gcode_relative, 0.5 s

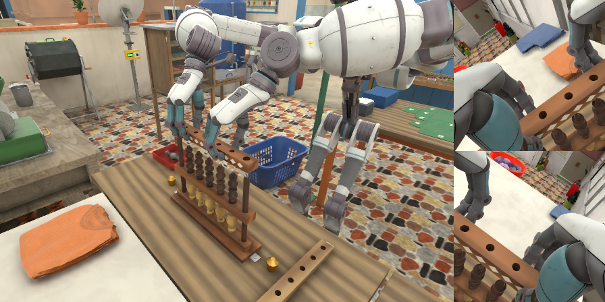R 799 -158 299, -1 9 -100, 100 7 0, 30, tips 22 32 153, 34 85 155, 9 81 154. L 813 0 302, -3 -8 -100, -96 27 0, 30, tips 22 -34 153, 33 -87 155, 9 -83 154. Base. Camera 1247 396 623, -65 -59 -49, -67 74 0

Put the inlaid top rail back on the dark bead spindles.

T1 G91 G1 X-4.2 Y2.6 Z-20.8 A-0.2 B-0.4 C-0.1 S15.0
T2 G91 G1 X-3.9 Y1.8 Z-22.9 A-0.8 B0.0 C-0.2 S15.1
